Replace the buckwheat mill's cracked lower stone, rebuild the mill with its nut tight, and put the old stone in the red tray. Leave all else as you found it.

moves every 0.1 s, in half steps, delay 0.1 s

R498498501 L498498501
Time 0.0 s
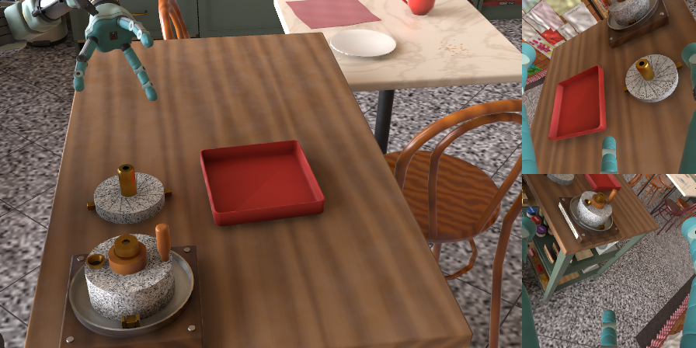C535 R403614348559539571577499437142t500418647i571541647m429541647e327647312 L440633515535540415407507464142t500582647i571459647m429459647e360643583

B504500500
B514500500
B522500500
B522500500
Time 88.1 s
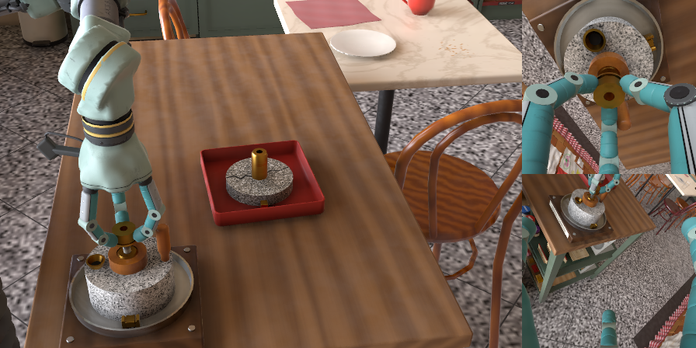C535 R411614347559539571577499437142t500418647i571541647m429541647e335647311 L454645422500600500472500596025t500521646i518490646m483490646e432580490

L499522503
L497514504
L497506504
hold
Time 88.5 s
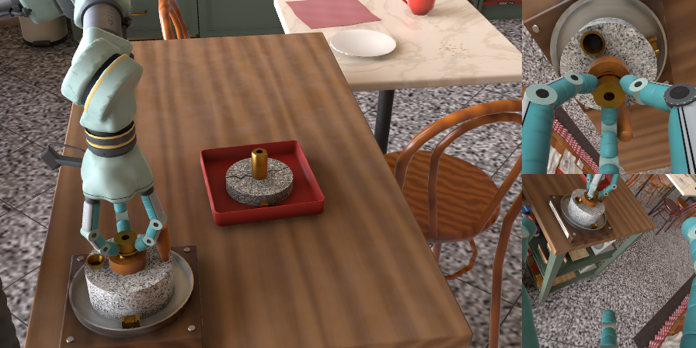C535 R411614347558539571577499437142t500418647i571541647m429541647e335647311 L454648422500600500472500596025t500521646i518490646m483490646e433582490

hold
L497498504
L497500504500506500500
L497500504500536500500
L499500503500572500500
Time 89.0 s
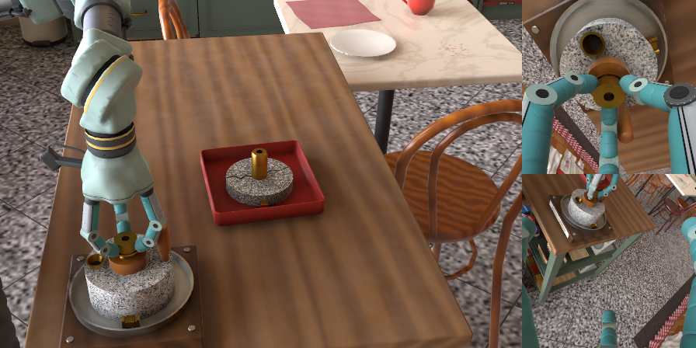C535 R411614347559539571577499437142t500418647i571541647m429541647e335647311 L454649422500600500474500597025t500521646i518490646m483490646e433583490

L499500503500598500500
L499500503500604500500
L499500503500576500500
hold
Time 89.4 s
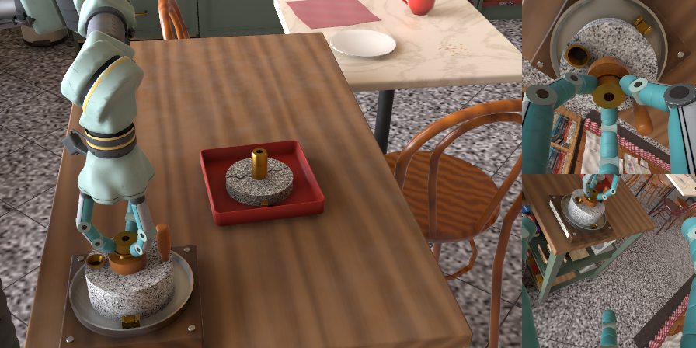C535 R411614347559539571577499437142t500418647i571541647m429541647e335647311 L454649422500600500527500596025t500521646i518489646m483490646e434588490

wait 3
Lt500487495i484511492m516508492
Lt500496499i494504498m506503498
Lt500501500i501500500m499500500
L500500500t500502500i502499500m498499500
L512496483t500503500i502499500m498499500
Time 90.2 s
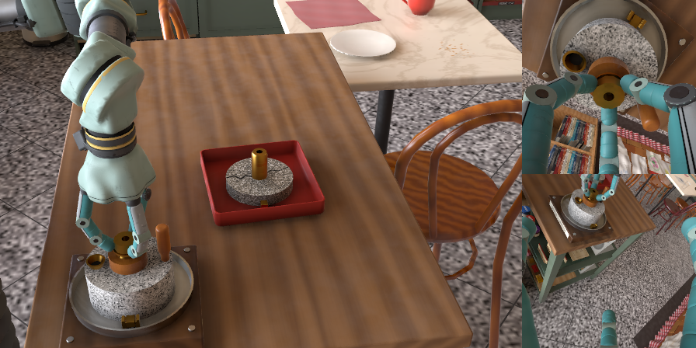C535 R411614347559539571577499437142t500418647i571541647m429541647e335647311 L454648422500600500537500593027t500522646i519489647m482490647e435590490

L526492470
L532490484t500501499
L529494515i497501499
L514496544t500499499i497502498
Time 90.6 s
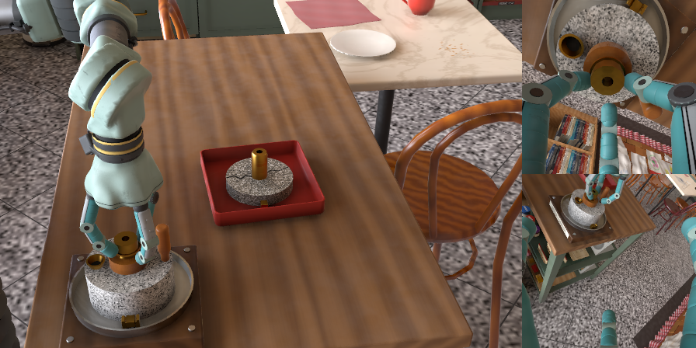C535 R411614347559539571577499437142t500418647i571541647m429541647e335647311 L457648419500600500537500593034t500525646i523486647m480489646e434591485

L499498558t500499500
L481498558i494508497
L467498551i495515497
L457498532i493519496
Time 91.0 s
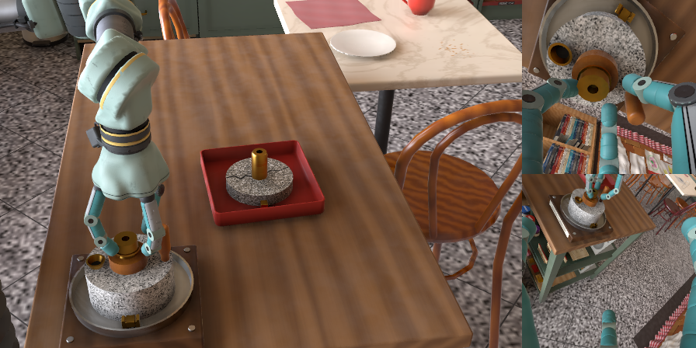C535 R411614346559539571577499437142t500418647i571541647m429541647e335647311 L457648424499600500537501593040t500524646i524471647m480489647e435591492

L450498506i491516496
L449498478i500505500m502500499
R495498498 L454498460i503499502m507499498
L466498448m513494498
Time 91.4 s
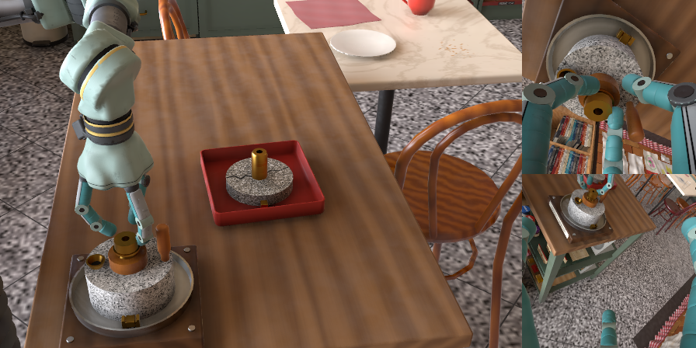C535 R412614347558539571578499437142t500418647i571541647m429541647e335647311 L452648428501600500536500593034t500524646i517491644m469494647e435588496

L481498442i502497501m517488498
L503498450m522488497
L530498466m512497497
L550500480t500491497m500501500
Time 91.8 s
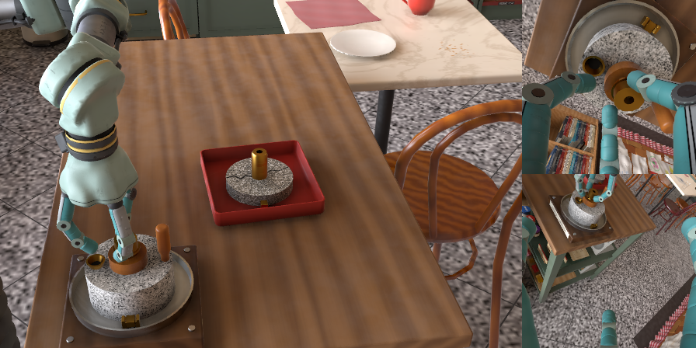C535 R411614347558539571577499437142t500418647i571541647m429541647e335647311 L449648420500600501536499593036t500532648i520488646m481487645e434588488

L558500492t500485496m496502501
L547500511t500482495
L531498532t500485496m498500501
L512496552t500497500i501500500m498499501
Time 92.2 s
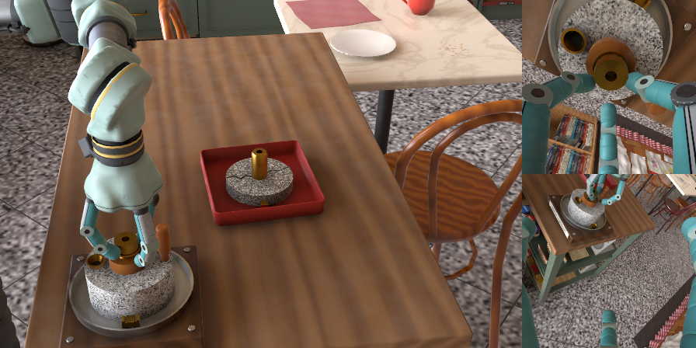C535 R412614346559539571577499437142t500418647i571541647m429541647e335647311 L457648418499600501536500593030t500523645i520488646m481489645e434591484

L496496562t500504502
L479498559t500506502i500506500
L465498552i502514499
L456498534i498520498
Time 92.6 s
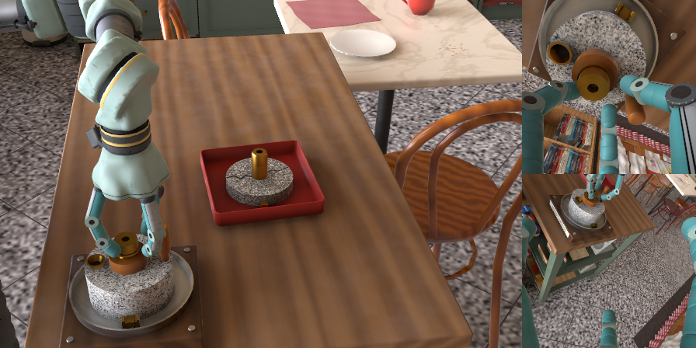C535 R411614346559539571577499437142t500418647i571541647m429541647e335647311 L457648424500600499536501593040t500522646i521470647m479488646e435590492

L450498506i495515497
L449498478i499504500
L453498458i501499501m507499499
L468498447m511497499
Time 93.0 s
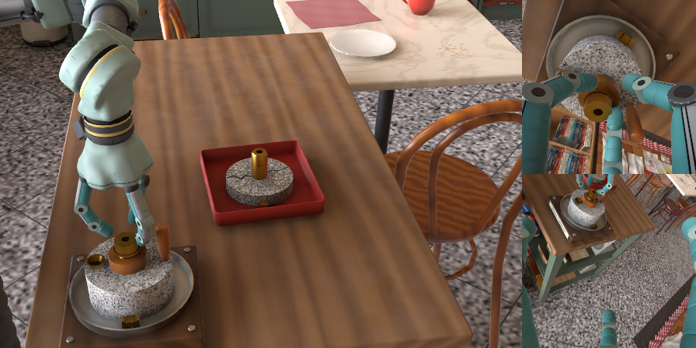C535 R412614347558539571578499437142t500418647i571541647m429541647e335647311 L452648428501600500536500593037t500524646i520490646m468493647e435588497

L483498442m516491499
L504500449m521491498
L532498465m513495498
L550500480t500491498m501499500
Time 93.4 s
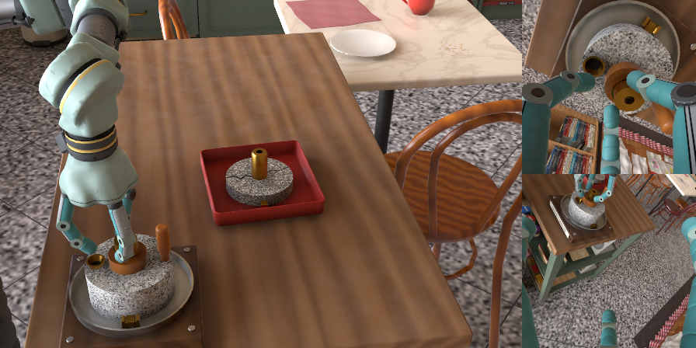C535 R411614347559539571577499437142t500418647i571541647m429541647e335647311 L448648419500600501536499593038t500532648i521488647m479489646e434588488

L558500492t500486497m497500501
L547500511t500483496
L533498531t500486496
L512496552t500497499
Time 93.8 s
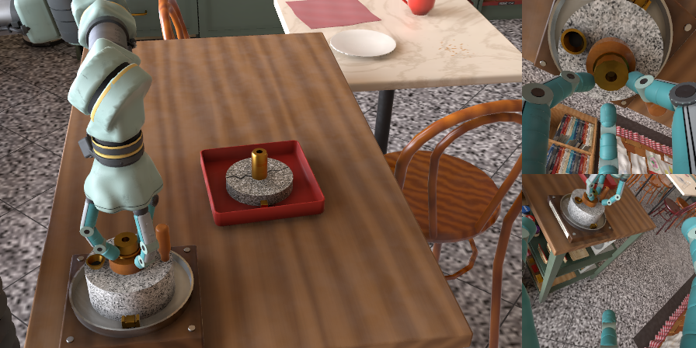C535 R412614347558539571577499437142t500418647i571541647m429541647e335647311 L457649418499600501536500593032t500524646i521488647m480488646e434590484

L496496562t500503501m499500500
L479498559t500505502i498506499
L467498551t500504501i499513498
L457500532i496518497
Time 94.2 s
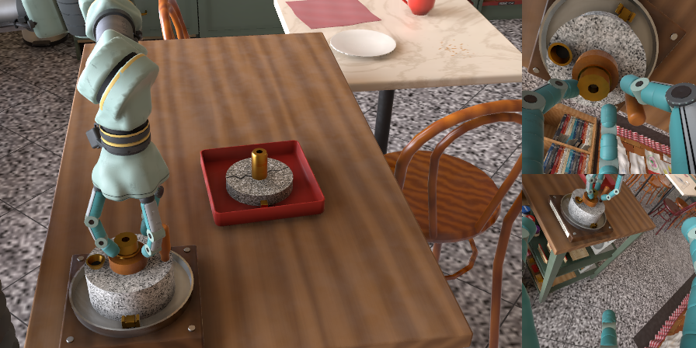C535 R411614346559539571577499437142t500418647i571541647m429541647e335647311 L457648424500600499536501593040t500522646i523471648m479488647e435590492

L450498506i494513497
L449498478i500505500
L454498460i501500501m507499499
L468498447i502498501m513494498
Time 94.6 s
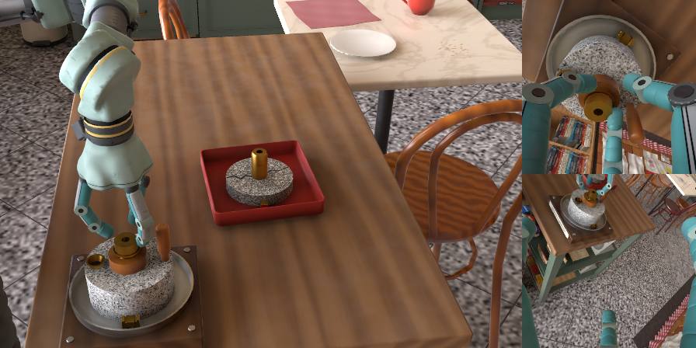C535 R412614347558539571578499437142t500418647i571541647m429541647e335647311 L452648428501600500536500593037t500524646i520490645m468493647e435588497

L483498442m518489499
L504498449m522490497
L532498465m510498498
L553500481t500492498m500501500
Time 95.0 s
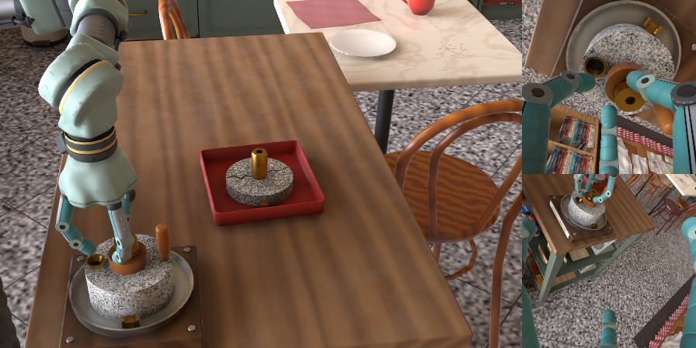C535 R411614347559539571577499437142t500418647i571541647m429541647e335647311 L448648419500600501536499593037t500532648i521488646m480487646e434588488

L561502493t500486496m496501501
L549502510t500483496m496501501
L531498532t500486496
L512494552t500498499
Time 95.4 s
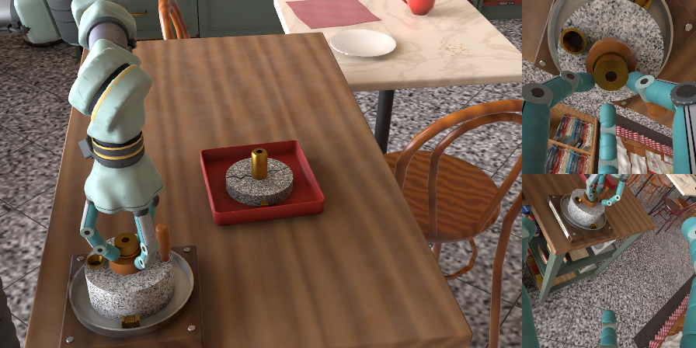C535 R412614347558539571577499437142t500418647i571541647m429541647e335647311 L458649418499600501536500593032t500524646i521488646m480488646e434591484

L494494563t500503501
L479496559t500505502
L467498551i502516499
L458498533i498520497
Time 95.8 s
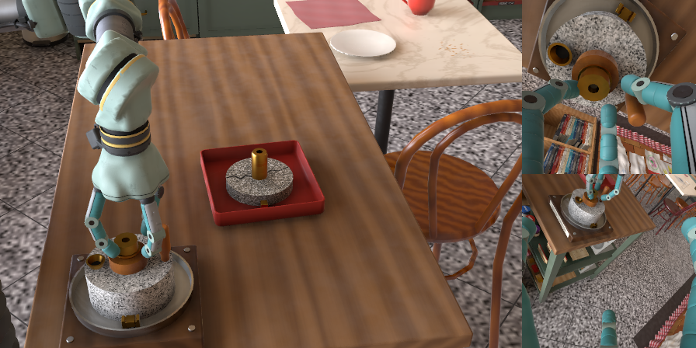C535 R411614346559539571577499437142t500418647i571541647m429541647e335647311 L457648424500600499536501593040t500523646i523471648m479488646e435590492

L450498506t500501500i495512497
L449498478i498501500
L453498458i500497501m507499499e498504459
L468500447m511497499
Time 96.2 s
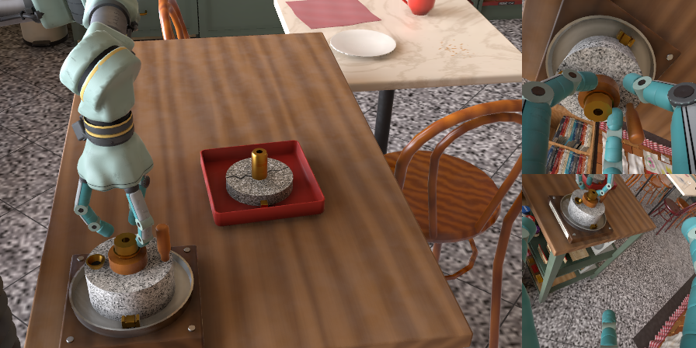C535 R412614347558539571577499437142t500418647i571541647m429541647e335647311 L452648428501600500536500593038t500525646i521491646m468493647e435588497

L483498442m516491499
L507500450m521492498
L533496467m511496498
L553498481t500492498m501498500
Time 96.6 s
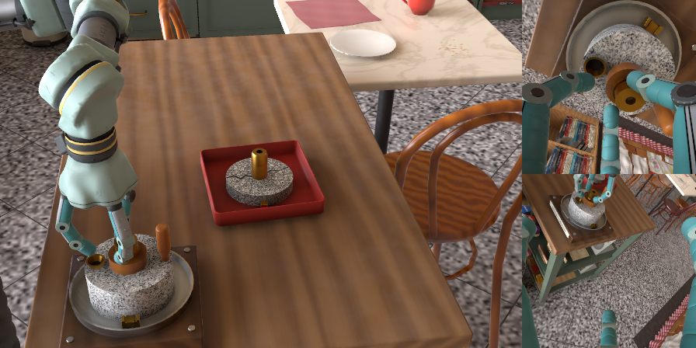C535 R411614347559539571577499437142t500418647i571541647m429541647e335647311 L448648419500600501536499593038t500532648i521488646m479489646e434589488

L555502494t500486497m497500501
L522502514t500483496
L488498535t500486496
L474494539t500492497m499500500
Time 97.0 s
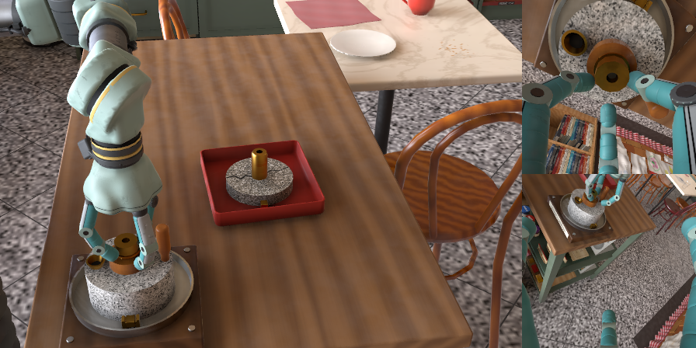C535 R412614346558539571577499437142t500418647i571541647m429541647e335647311 L457649418499600501536500593034t500525647i522488646m479488647e434591485

hold
L486494513t500495498
Lt500497499
Lt500499500
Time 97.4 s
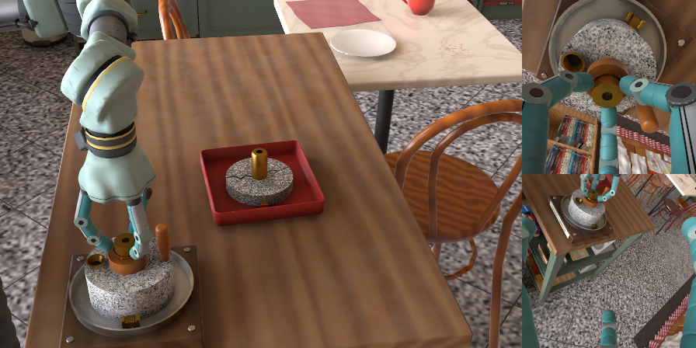C535 R411614347559539571577499437142t500418647i571541647m429541647e335647311 L453649423500600500537500593031t500520645i522487647m478488647e435590491

Lt500501500
L506498490t500501500
L520500473t500501500
L532500474t500501500
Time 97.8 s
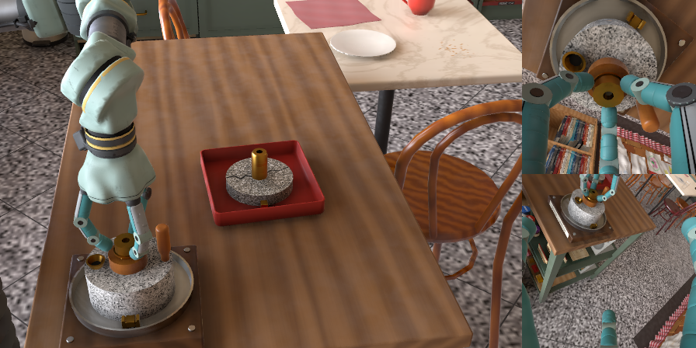C535 R411614347558539571577499437142t500418647i571541647m429541647e335647311 L454649422500600500537500593033t500522645i522487647m478488647e435590490

L532500498
L523498529t500499500i498501499
L508498554t500501501
L491498560i496507499
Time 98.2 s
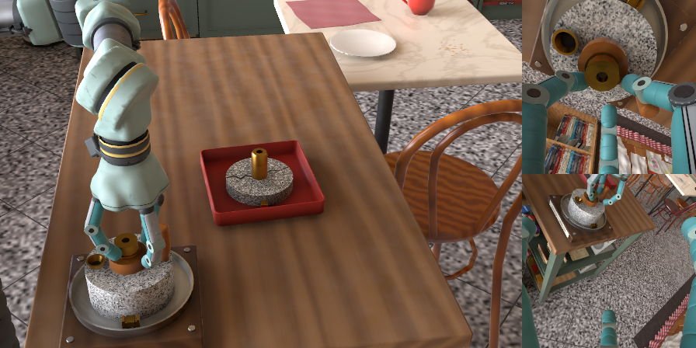C535 R411614346559539571577499437142t500418647i571541647m429541647e335647311 L458649419499600500537500593037t500523646i524482648m478488647e434592487

L474498557i495511498
L461500543i494517498
L452500521i491516496
L449498491i498508498
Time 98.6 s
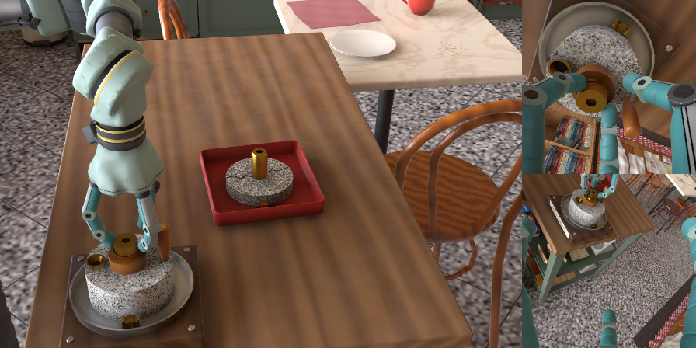C535 R411614347559539571577499437142t500418647i571541647m429541647e335647311 L455649428500600500536500593036t500525647i522484647m478488647e435591496

L451498468i502501500
L460500455i503498501m509499498
L474498446m514494499
L495498447i501498501m520492498
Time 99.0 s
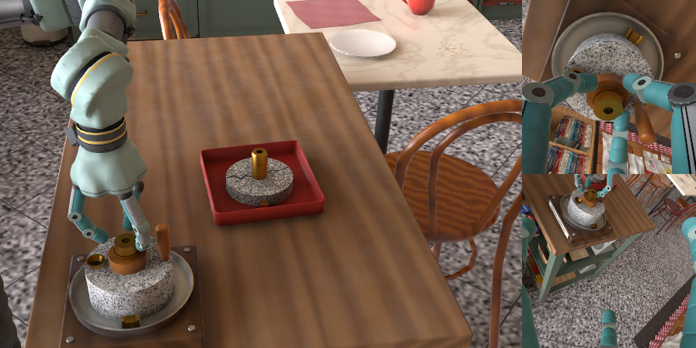C535 R412614347558539571577499437142t500418647i571541647m429541647e335647311 L450649425501600500535499594041t500525647i520490646m463497647e435589494

L520498459m518497497
L543498475m504498499
L560500487t500489497m498499501
L556502502t500484496m496500501
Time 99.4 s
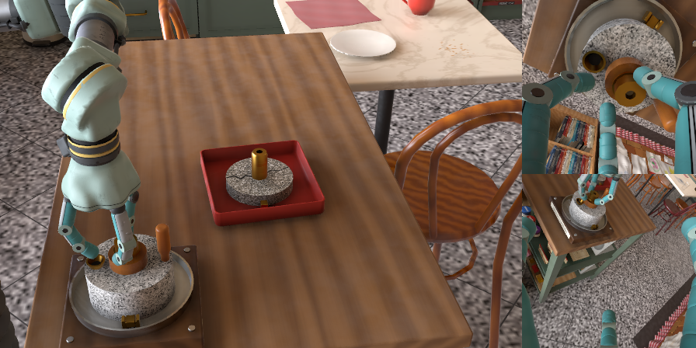C535 R410613348559539571578498437142t500418647i571541647m429541647e335647311 L451649419500600501536499593039t500537649i521488646m483488645e434590486

L542500522t500484495
L522496545t500492497m498500500
L502494559t500501500
L486496562t500505502i499505499
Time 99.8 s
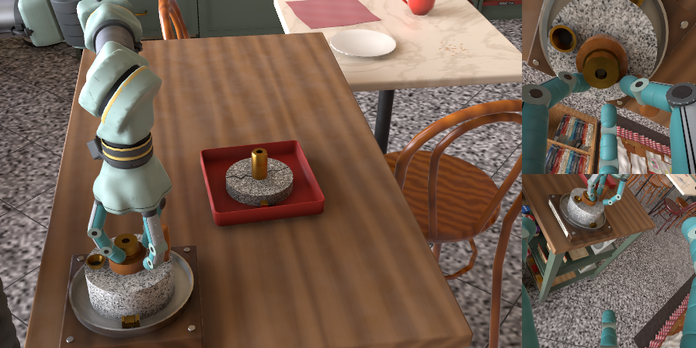C535 R411614346559539571577499437142t500418647i571541647m429541647e335647311 L459649419499600500537500593033t500520644i522482647m479488646e435592486

L471498556i502513499
L463498542i501519498
L454498520i496518496
L449498491i498505499
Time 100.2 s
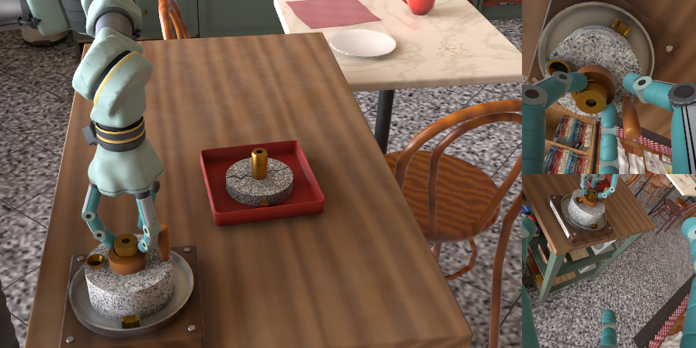C535 R411614347559539571577499437142t500418647i571541647m429541647e335647311 L455649428500600500536500593036t500525646i524485647m478488646e435591496

L450500469i499499500m505500499
L460500453i500496501m510499499
L475500443m514494499
L494500445m520492499
